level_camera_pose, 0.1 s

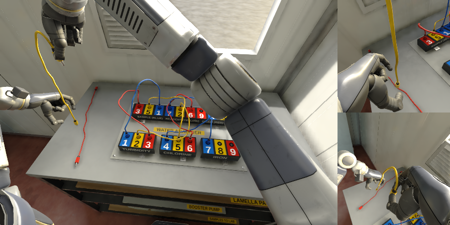R -263 177 341, -30 94 -19, -54 0 84, 2, tips 19 34 107, 19 57 109, 6 45 63, -10 43 56, -22 42 51. L -394 443 394, 34 94 -7, -19 0 -98, 39, tips 15 -10 114, 15 -84 116, 6 -44 74, -10 -41 66, -21 -39 60. Base. Camera 1386, 0 73 68, 100 0 0
R434544335470594481446500584002t500500500i500500500m500500500r500500500l500500500 L402611349534594493481500402039t500500500i500500500m500500500r500500500l500500500 B500500500

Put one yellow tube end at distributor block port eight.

R434544335470594481446500584000t502526481i506475479l501499500 L403621348534594493481500402039i499500500
